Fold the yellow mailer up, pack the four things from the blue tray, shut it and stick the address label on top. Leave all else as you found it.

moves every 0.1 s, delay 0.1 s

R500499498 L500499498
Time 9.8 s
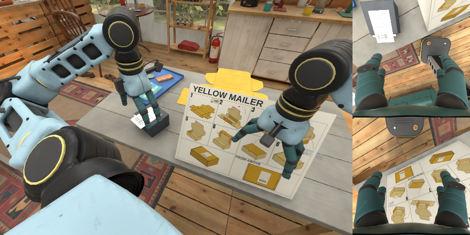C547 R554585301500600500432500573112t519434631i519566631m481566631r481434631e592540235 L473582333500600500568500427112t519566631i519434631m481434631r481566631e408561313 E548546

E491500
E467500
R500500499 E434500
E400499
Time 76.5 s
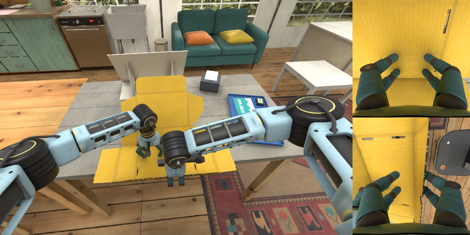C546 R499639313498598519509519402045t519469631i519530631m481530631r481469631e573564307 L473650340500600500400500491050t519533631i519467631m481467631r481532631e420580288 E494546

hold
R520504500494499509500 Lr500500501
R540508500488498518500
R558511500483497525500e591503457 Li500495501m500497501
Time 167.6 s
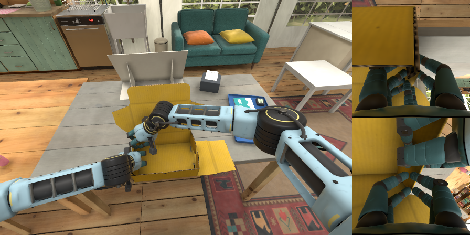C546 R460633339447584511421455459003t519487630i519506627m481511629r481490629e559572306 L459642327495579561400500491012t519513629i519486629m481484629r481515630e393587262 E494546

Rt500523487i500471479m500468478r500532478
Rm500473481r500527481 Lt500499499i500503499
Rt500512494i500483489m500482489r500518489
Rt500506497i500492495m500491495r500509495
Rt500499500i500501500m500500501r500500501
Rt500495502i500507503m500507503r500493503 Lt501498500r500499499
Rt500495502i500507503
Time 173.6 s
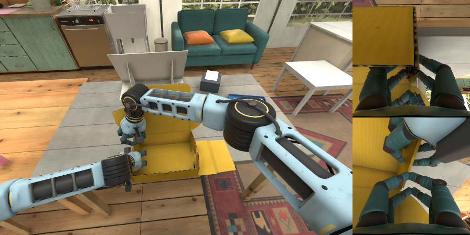C546 R456627339472596500414475456000t519492628i519502625m481506626r481495626e539564304 L459642327495579561400500491012t518513629i519486629m481484629r481515629e393587262 E494546

Rt500498501i500502501m500500501r500499500
Rt500494503i500507504m500506503r500494503 Lt501499499
Rt500495502i500507503
Rt500498501i500504502
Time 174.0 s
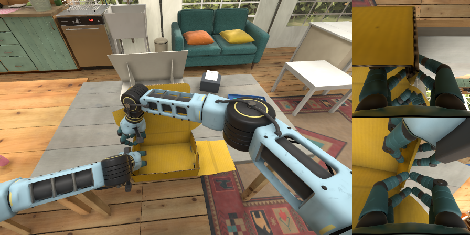C546 R455628339472596500414475456004t519487630i519507628m481510629r481491629e539564304 L459642327495579561400500491012t519513629i519486629m481484629r481515629e393587262 E494546

R502501499t500511495i500485492m500486492r500514492 Li500503498
R504506499t500522488i500471480m500471480r500529480
R505510499t500523486i500469476m500468476r500532476 Lt500499500r500499500
R504511499t500516492i500478485m500477485r500523485 Li500503499
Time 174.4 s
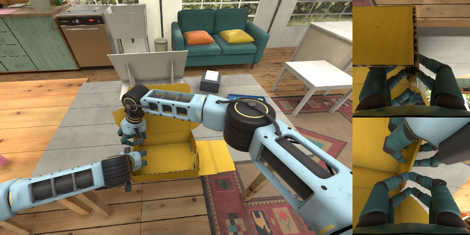C546 R456629339472596500414475456000t519492628i519501626m481505626r481496626e539565304 L459642327495579561400500491012t519514628i519486628m481484629r481515629e393587262 E494546

R502510499t500509496i500487492m500486492r500514492
R501510499t500503499i500496498m500495498r500506498 Lt499500500
R501509499t500496502i500505503m500504502r500496502
Rt500495502i500508504m500506503r500494503 Lr500499500
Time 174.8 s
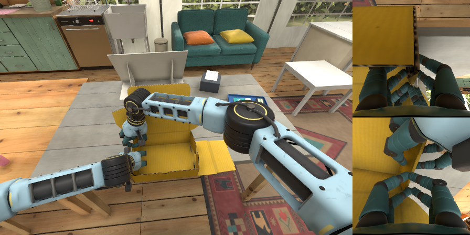C546 R456632339472596500414475456000t519489629i519501625m481507627r481494627e539567304 L459642328495579561400500491012t518514629i519486628m481484629r481515630e393587263 E494546

Rm500505502r500495502 Lt500505502i500495503m500501502r500503502
Rt500502499i500503503m500497499r500503499 Li500494503
Rt500514493i500488494m500480489r500518490 Lr500503501
Rt500523487i500476484m500468478r500530479 Lm500504501
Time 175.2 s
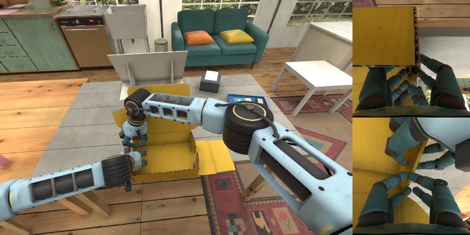C546 R456632339472596500414475456000t519489629i519500624m481507627r481495627e538567304 L459642328495579561400500491022t518518631i519481631m481485631r481518631e393588263 E494546

Ri500478485r500527480 Li500499500m500504500
Rt500514493i500488493m500479487r500517489 Lm500505500
Rt500507497i500496499m500488494r500508496 Lt500497499i500506498m500506497r500494498
Rt500501500i500505503m500497499r500499500 Lt500486495i500522491m500521489r500478491
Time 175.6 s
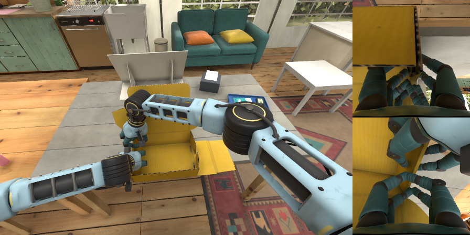C546 R456633339472596500414475456000t519489629i519498623m481508628r481497626e539567304 L459642328495579561400500491022t518518631i519480631m481488631r481518631e393587263 E494546

Rt500496502i500512506m500504502r500492503 Lt500477489i500535481m500533478r500466480
Lt500477488i500534479m500535475r500463476
Li500525484
Rt500503499i500507504m500496498r500496502 Li500524485r500466477
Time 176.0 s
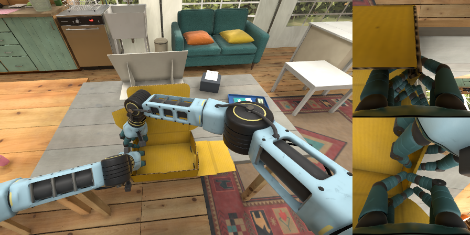C546 R456633339472596500414475456000t519485631i519498623m481512630r481497625e539567304 L458642328494579561400500491003t518511628i519492627m481493629r481512629e393587262 E494546

Rt500515493i500493496m500481488r500510493
Rt500523486i500482486m500469477r500522483
Rm500472478r500521483
Rt500513493i500490494m500481487r500513491
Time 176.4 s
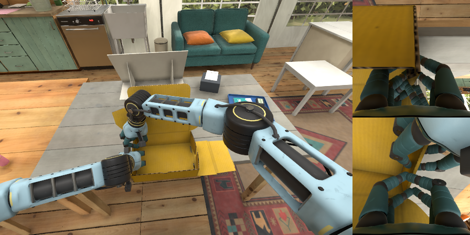C546 R456633339472596500414475456000t519490628i519497621m481508627r481499624e539567304 L459642328495579561400500491003t518511628i519492627m481493629r481512629e393587262 E494546

Rt500506498i500499500m500490494r500504498
Rt500500501i500507505m500499500r500495503
Rt500495503i500513507m500506503r500489505
Rt500496502i500514507
Ri500513507r500490505
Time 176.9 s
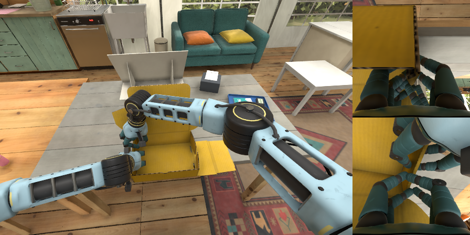C546 R456633339472596500414475456000t519486631i519498622m481512629r481497624e539567304 L458642328495579561400500491003t518511628i519492627m481493629r481512629e393587262 E494546

Rt500509496i500501502m500487494r500503499
Rt500520489i500487492m500472482r500517489
Rt500524485i500480485m500467475r500524481
Rt500517491i500486491m500476484r500519488
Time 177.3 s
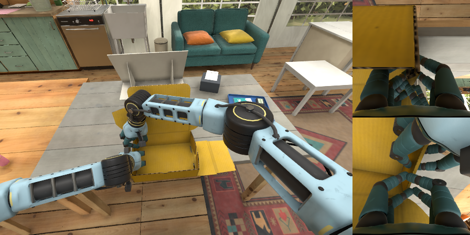C546 R456633339472596500414475456000t519490629i519497621m481507627r481497624e539567304 L459642328495579561400500491003t518511628i519492627m481493629r481512629e393587262 E494546

Rt500510495i500494497m500485491r500510494
Rt500503499i500502502m500494497r500501500
Rt500497502i500511506m500504502r500492504 Li500523486r500466476
Rt500496502i500513507m500505502r500490505
Rm500504502
Rt500502499i500509505m500497499r500495503
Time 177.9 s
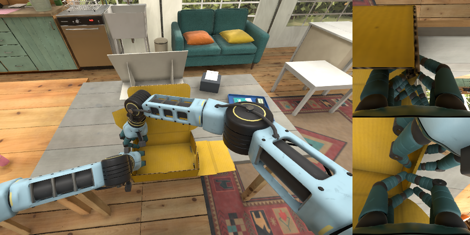C546 R456633339472596500414475456000t519485631i519498621m481512629r481497624e539567304 L459642328495579561400500491003t518511628i519492627m481493629r481512629e393587262 E494546

Rt500514493i500494497m500480489r500510494
Rt500524486i500482488m500468477r500523484
Rt500521488m500472479r500522484
Rt500513494i500490495m500481488r500514492
Rt500507497i500498500m500489494r500505497
Rt500501501i500507505m500498500r500496503
Rt500496503i500513507m500505503r500490505
Rm500505502
